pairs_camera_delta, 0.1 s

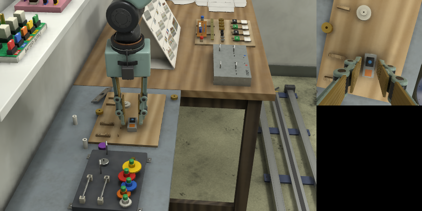R -79 30 1292, 1 80 61, 100 -1 0, 38. Base. Camera 759, 0 -85 -53

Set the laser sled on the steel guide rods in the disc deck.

position x=+0 y=+4 z=+2 rotation rx=+0.0 ry=-0.1 rz=+0.1 | base forward=+0 left=+0 turn_left=+0.0
